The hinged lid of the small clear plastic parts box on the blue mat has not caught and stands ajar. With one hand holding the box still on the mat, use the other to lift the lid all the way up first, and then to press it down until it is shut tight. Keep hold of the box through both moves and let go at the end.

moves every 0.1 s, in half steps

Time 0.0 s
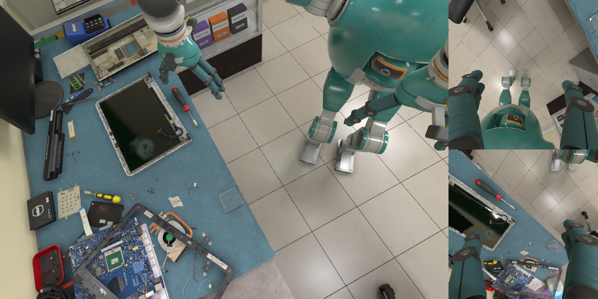C565 R465622350500600500595500467126t500425646i512574647m488574647e475588419 L565607304500600499405500532126t500575645i512426647m488426647e638563298

Rt500501500i500499500m500499500 Lt500499500i500501500m500501500
R502504496500504497500t500509500i500491500m500491500 L494506500497502503500t500491500i500509500m500509500
R505508488498510494500t500512500i500488500m500488500 L485516498494506505500t500488500i500512500m500512500
R507514478496518490500t500511500i500489500m500489500 L473526497488510508500t500489500i500511500m500511500
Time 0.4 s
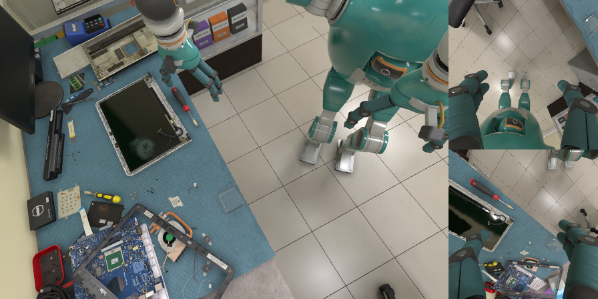C565 R466623348503600499593497462112t500435646i512564647m488564647e475588418 L563609304497600496406499535113t500566646i512436647m488436647e638564298

R509518471495524486500t500508499i500490499m500490499 L465534496484514512500t500491500i500510500m500510500
R509520468494528484500t500507500i500489500m500489500 L459540496481516514500t500493500i500504500m500504500
R511522467493530483500t500506500i500490500m500490500 L455544497479516516500i500504500m500504500
R512524465493530483500t500506500i500495500m500495500e495510491 L454544496478518517500t500503500
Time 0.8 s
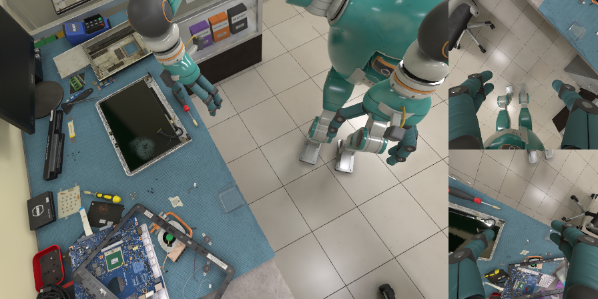C565 R468628340515599493581484444092t500443646i512552647m488552647e475589415 L553618303485597482412495547098t500558646i512442647m488442647e635566297

R514524464493530483500t500507500i500496500m500496500e495512488 L454544496478518517500t500499501i500506500m500506500
R514522464493530483500t500498500i500498500m500498500 L455544494479518516500t500501500i500500499m500500499
R512524465494530481500t500502501i500494500m500494500 L455546494479518516500t500494500i500504500m500504500
R512524465494530481500t500503500i500499500m500499500 L455544494479516516500t500498499i500499500m500499500
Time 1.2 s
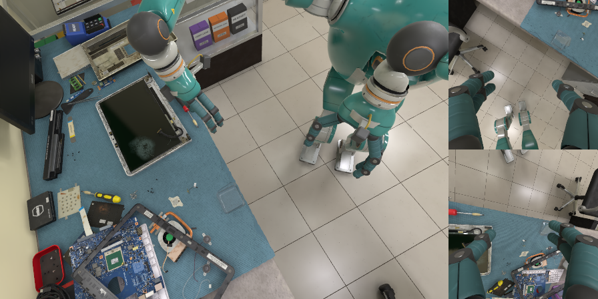C565 R472633332525595483563471428086t500445646i512548647m488548647e474590413 L543628301471591470420494559095t500557646i512445647m488445647e632570296

R512524465493530483500i500498500m500498500 L455546494479516516500i500499500m500499500
R512524465493530483500t500510500i500495500m500495500 L456546496478518517500
R512524465493530483500t500501500i500502500m500502500 L456546496478518517500
R512524465493532483500 L455544494479518516500e476524500
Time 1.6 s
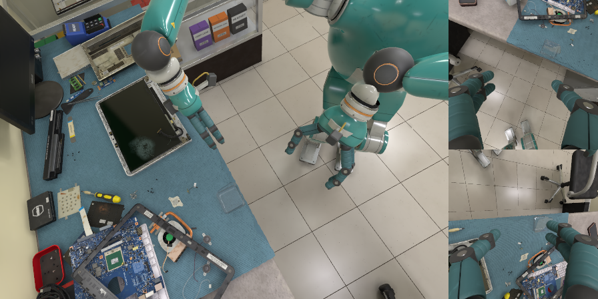C565 R474639324532590471540460418078t500452646i512547647m488547647e474591412 L532638300455580460429495570096t500557646i512444647m488444647e627575296

R513524467493530483500t500497499i500504500m500504500 L455544494479518516500e476526500
R513524467493530483500 L455546494478518517500e475534498
R515524465491530481500 L455546494479518516500e476538497
R512524465491530481500 L455546492479516516500e476542497
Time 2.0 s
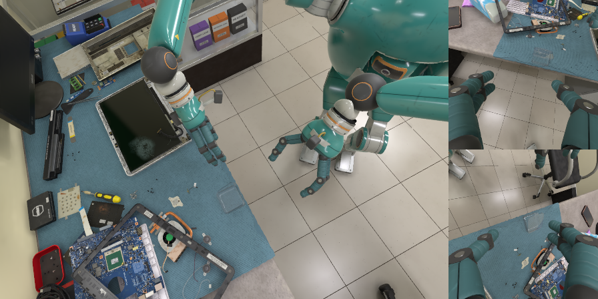C565 R478644316536583458514451414082t500450645i512549647m488549647e474591412 L522648298441567456440500580096t500557646i512444647m488444647e621582296

R512524465494530481500 L455546492478516517500e476548497
R515524465494530481500 L455546494478518517500
R515524465493532483500 L454546493479518516500
R513524467494530484500 L456542493479516516500
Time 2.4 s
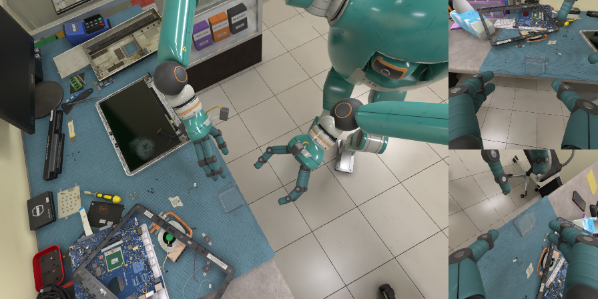C565 R480649308536576446486447416083t500450645i512549647m488549647e473592412 L511657297428552455450507586096t500557646i512444647m488444647e616594295

R512522471494526484500 L461540495481516514500
R510516475494520487500 L469532495485514513500
R508512482495516491500 L476524497490510509500e488530505
R505508490498510494500 L486514496494506505500e490510506
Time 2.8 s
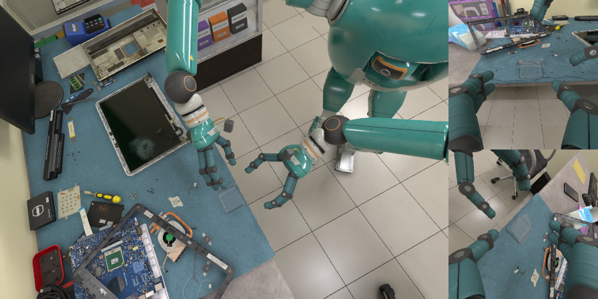C565 R483652303534571438470446422083t500450645i512549647m488549647e473592410 L504664296420541457457512590096t500557646i512444647m488444647e613604296

L494504500497502503500e499504501
hold
hold
R500500500
L493498504500502500500
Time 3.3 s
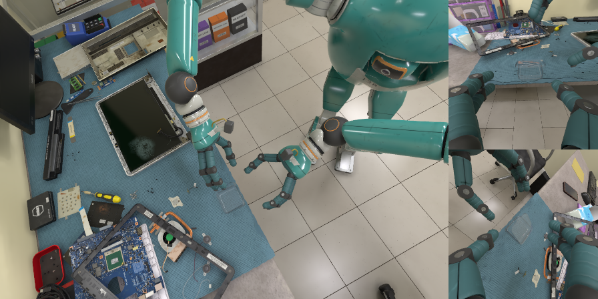C565 R482653303534570438469446422083t500450645i512549647m488549647e473592410 L504664296419541457458512590096t500557646i512444647m488444647e612605296

L487498509500504500500
L480502507
L474508501500502500500e479506516
L469516495500502500500
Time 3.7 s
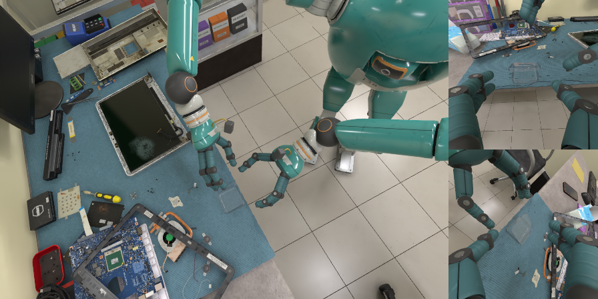C565 R482653303534570438469446422083t500450645i512549647m488549647e473592410 L499665297419540458460512591096t500557646i512444647m488444647e609606298

L465520488500502500500
L465524485
L470522484
L479520489
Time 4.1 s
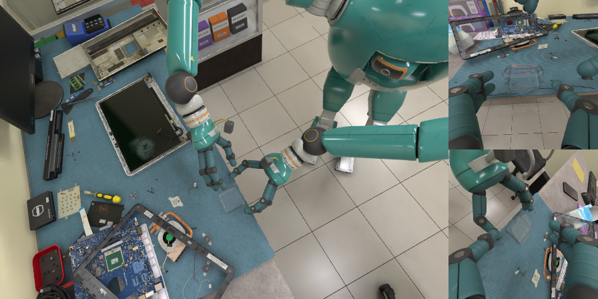C565 R482653303534571438469446422083t500450645i512549647m488549647e473592410 L492670294418541459461512591096t500557646i512444647m488444647e605611302

L486516493
hold
hold
hold
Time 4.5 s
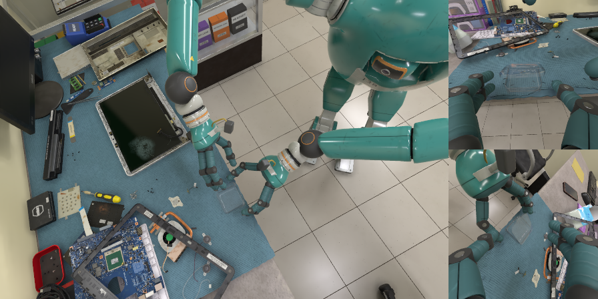C565 R482653303534570438469446422083t500450645i512549647m488549647e473592410 L491671293418541459461512591096t500557646i512444647m488444647e604614303

L499502499t500499500i500501500m500501500e496494504
L496506498499502499500t500494501i500505501m500505501e490490509
L494510500t500499500i500501500m500501500e486486515
L496510501t500494500i500505500m500505500e482476522
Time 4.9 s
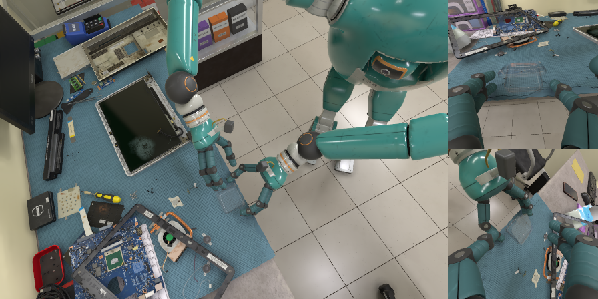C565 R482653303534570438469446422083t500450645i512549647m488549647e473592410 L490673293418541460461513591090t500554646i512446647m488446647e602612305

L499510501t500501500i500499500m500499500e477466528
R500500500 L500500500t500497500i500504500m500504500e506508495
Lt500491500i500508500m500508500e518524481
L503500495t500486500i500512500m500512500
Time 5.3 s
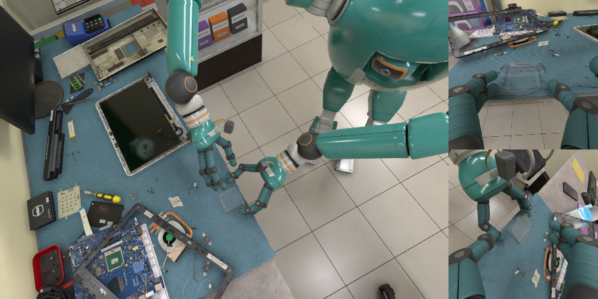C565 R483653302534571438469446422083t500450645i512549647m488549647e473592410 L490673293418541460461513591080t500549646i512452647m488452647e601612306

Lt500487499
L500498500
Lt500496500
Lt500513500i500491500m500491500
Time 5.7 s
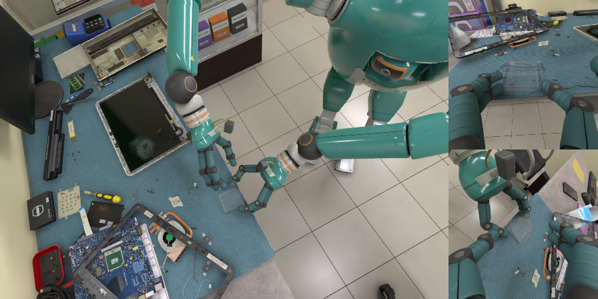C565 R483653302534570438469446422083t500450645i512549647m488549647e473592410 L490673293418541460461513591063t500539645i512459647m488459647e601611306

Lt500515501i500489500m500489500
Lt500513500
hold
hold
hold
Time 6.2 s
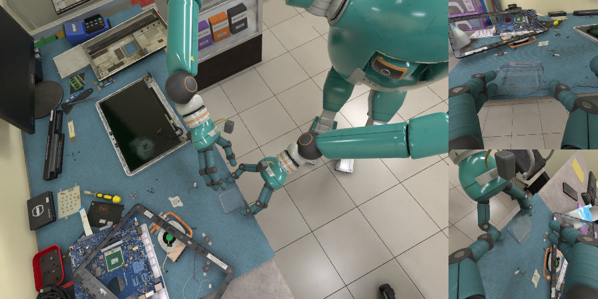C565 R483653303534570438469446422083t500450645i512549647m488549647e473592410 L490673293418541460461513591088t500553646i512448647m488448647e601611306

Lt500487500m500509500
Lm500510501
Lt500487500m500510500
Lt500491500m500510500
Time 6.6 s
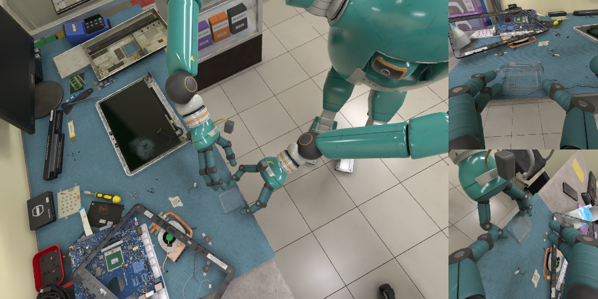C565 R483653303534570438469446422083t500450645i512549647m488549647e473592410 L490673293418541460461513591070t500540646i512448647m488457647e601611306

Lm500510500
Lm500509500
Lt500495499m500510499
Lt500492498
Lt500491498
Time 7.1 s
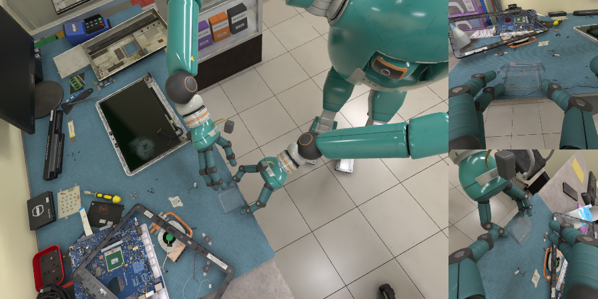C565 R483653303534570438469446422083t500450645i512549647m488549647e473592410 L490673293418541460461513591066t500538646i512448647m488462647e601611306

Lt500490498
Lt500489498
Lt500488498
hold
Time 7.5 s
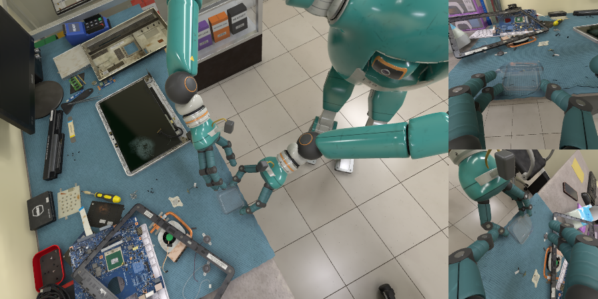C565 R483653303534570438469446422083t500450645i512549647m488549647e473592410 L490673293418541460461513591064t500535645i512448647m488460647e601611306

R499508496500502500500
R499514487500504500500
R502518475500504500500
R506522465501504501500 L499502499
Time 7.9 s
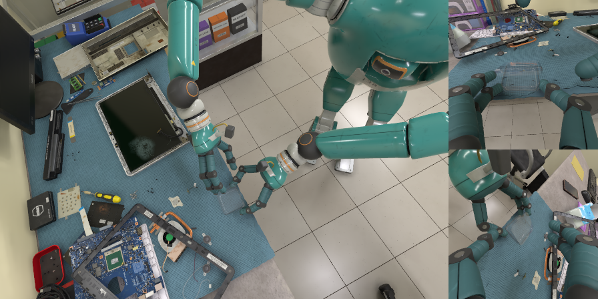C565 R482655300533570437467446423083t500450645i512549647m488549647e473593407 L490673293418541460461513591064t500534645i512448647m488459647e601611306

R514526458501504501500
R517528456e507492448
R514526464e509488452
R505516472e506494465
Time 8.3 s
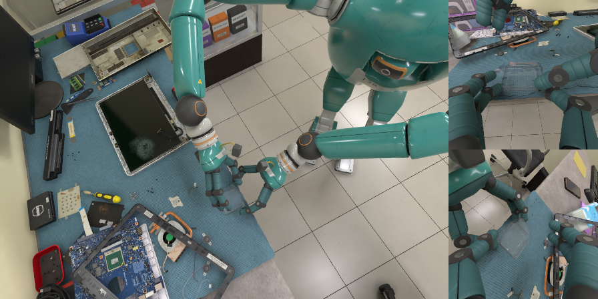C565 R486661291531571437466446423083t500450645i512549647m488549647e474592396 L490673293418541459461513591064t500534645i512448647m488459647e601612306

R493508483499502501500e504498480
R482496489e503494492 L500500500
R481486493499502501500e503492497
R481480493498502504500
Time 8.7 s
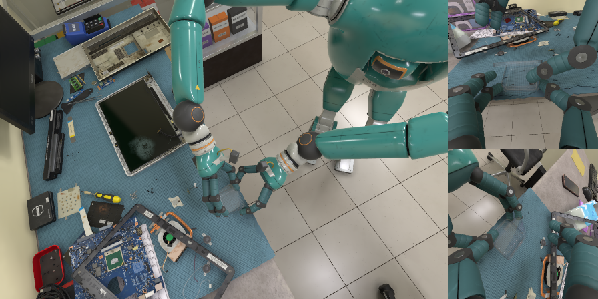C565 R483661288530571436466445424083t500449645i512549647m488549647e475591393 L490673293418541459461513591064t500534645i512448647m488459647e601612306

R476472491498504504500
R472468490498504504500
R469470490498502504500
R468476488500502503500
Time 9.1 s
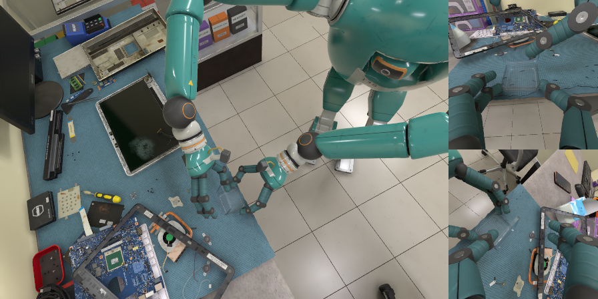C565 R477654286526571434466443425083t500449645i512549647m488549647e475589393 L490673293418541459461513591064t500534645i512448647m488458647e601612306

R470482487500502503500
R477488489499502501500
R482494492499502501500
R486498494
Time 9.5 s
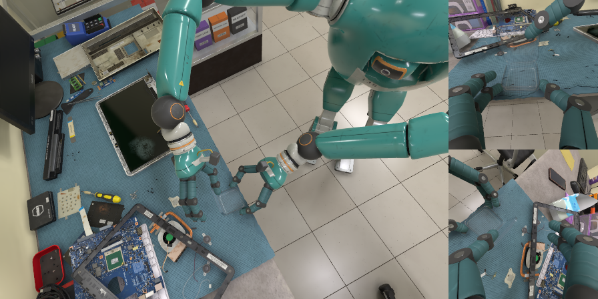C565 R471651283524571434465442426083t500449645i512549647m488549647e476589391 L490673293418541459461513591064t500534645i512448647m488458647e601612306

R489500496
R493500498
R494500500
R496500498
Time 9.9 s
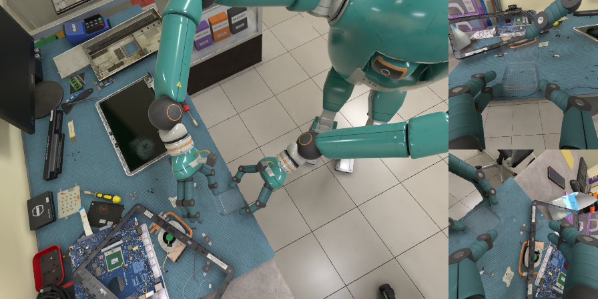C565 R470651283524571434465442426084t500448645i512549647m488549647e476589390 L490672293418541459461513591064t500534645i512448647m488459647e601611306

Rt500502501
hold
R497500503t500503501
R503494513
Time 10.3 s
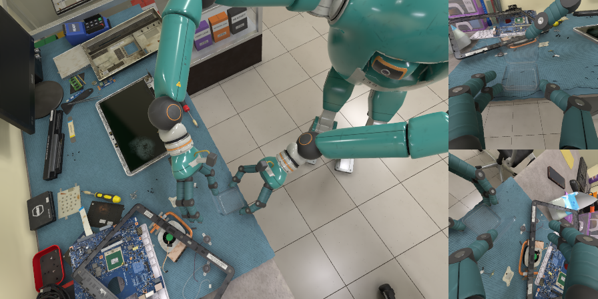C565 R470651283524571434465442426084t500448646i512549647m488549647e476589390 L490672293418541459461513591064t500534645i512448647m488459647e601611306

R507484526t500503500
R498474531t500503500
R487472528
R481478517t500500499
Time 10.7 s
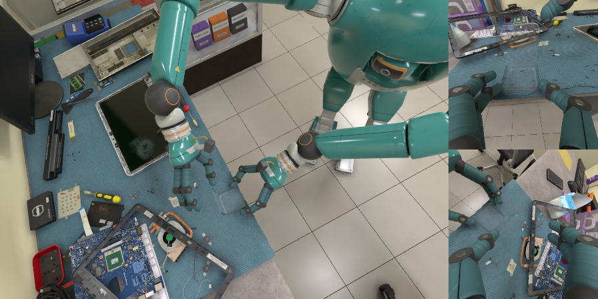C565 R469646289524571433465442426081t500451646i512549647m488549647e475589398 L490673293418541459461513591064t500534645i512448647m488458647e601612306

R477486507t500499500
R472500490t500498500
R472514474
R485524468
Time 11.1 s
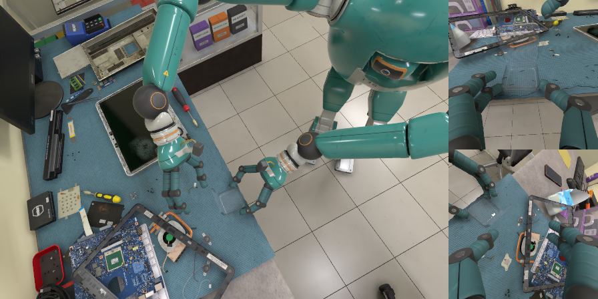C565 R463647286524571434466442426083t500449646i512549647m488549647e475589394 L490673293418541460461513591064t500534645i512448647m488458647e601612306

R503530470
R517526477
R524520484
R529510496
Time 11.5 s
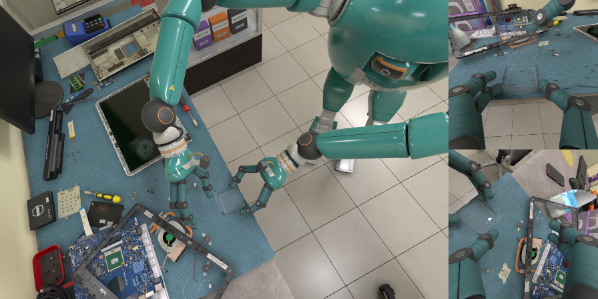C565 R467652282524571434466442426083t500449646i512549647m488549647e477589388 L490673293418541460461513591064t500534645i512448647m488458647e601612306

R532502506500498497500
R535502512502496496500
R535510512502496496500
R536516511502496496500
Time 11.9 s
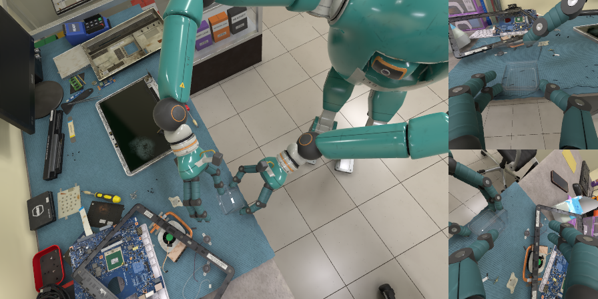C565 R475653284528571435466444425083t500449646i512549647m488549647e476588390 L490673293418541460461513591064t500534645i512448647m488458647e601612306

R535522509502496496500
R529526509502498496500
R522528507503498497500e496512501
R517524504501498499500e497510500
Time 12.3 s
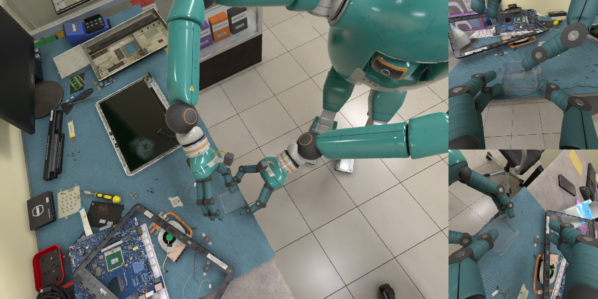C565 R481659286530571436466446423083t500449646i512549647m488549647e476590391 L490673293418541460461513591064t500534645i512448647m488458647e601611306

R513522502
R510518502
R504514502
R503512500
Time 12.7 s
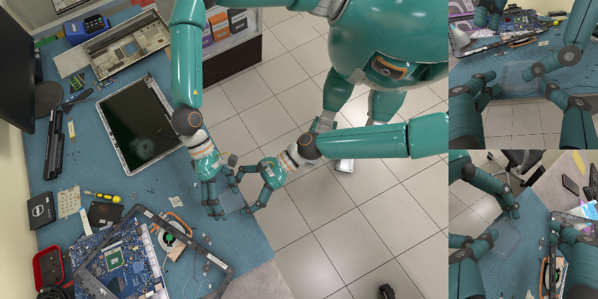C565 R483662286531571436466446423082t500450646i512549647m488549647e476590390 L490673293418541459461513591064t500534645i512448647m488458647e601612306

R501512499
R501514499
R501516499
R500518500t500496500
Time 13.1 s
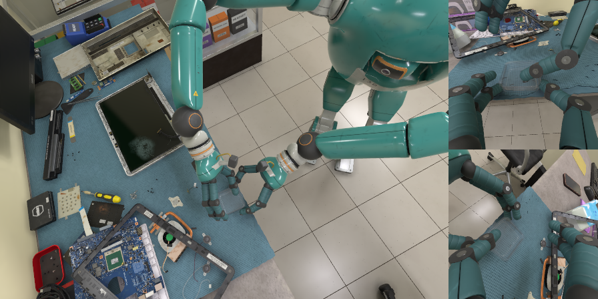C565 R483663286531571437466446423078t500454646i512549647m488549647e476591390 L490673293418541459461513591064t500534645i512448647m488458647e601612306

R499520499t500494500
R499520499t500492500
R500520500t500491500
R500520500t500489500
Rt500488500
R499520499t500487500
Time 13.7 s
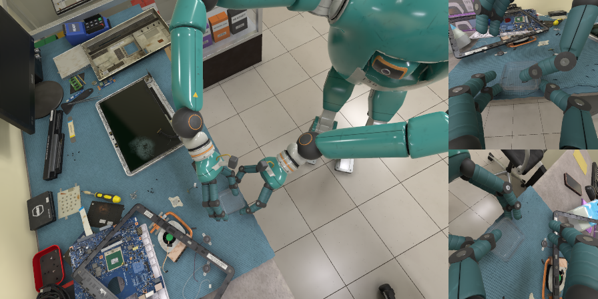C565 R483664286531571437466447423077t500455645i512549647m488549647e476591389 L490673293418541459461514591064t500534645i512448647m488458647e601612306

Rt500486500
Rt500485500e502498496
Rt500484500
Rt500483500e505492490
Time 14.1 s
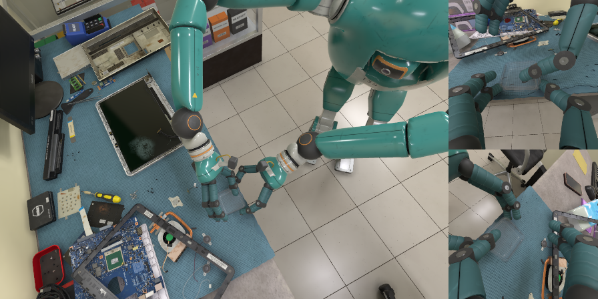C565 R483664286531571437465447423079t500453645i512549647m488549647e476590388 L490673293418541459461514591064t500534645i512448647m488458647e601612306

Rt500483499e508486488
Rt500483499e508486488
Rt500482499e508488488
Re508490488 Lt500503501
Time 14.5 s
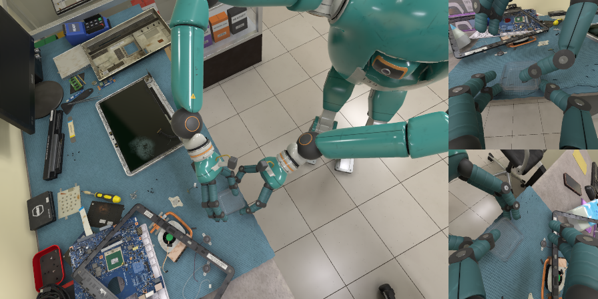C565 R483663285532571437465447423079t500453646i512549647m488549647e478586385 L490673293418541459461514591064t500534645i512448647m488458647e601612306

Rt500481498e508490488 Lt500504501m500512499
R501518504t500481498 Lt500501500m500506500
R501510504t500480498 Lt500497499m500499500
R499498508 Lt500498499i500498500m500497500
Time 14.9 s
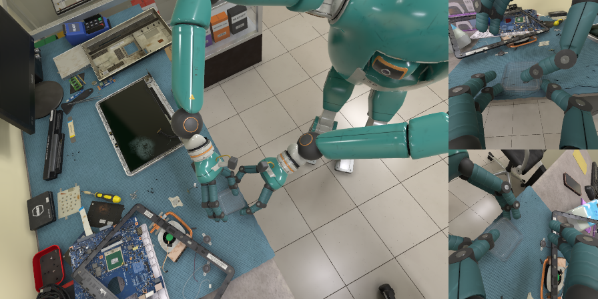C565 R483663285531571437466446423082t500450646i512549647m488549647e480583384 L490673293418541459461513591067t500537646i512448647m488459647e601612306

R499484514t500481497 Lt500500499i500496500m500496500
R503472527t500486497 Lt500503500i500495500m500496500
R503460540t500496499e497476554 Lt500514500i500491500m500491500
R506460549t500511502 L506500500t500524501i500484500m500483500
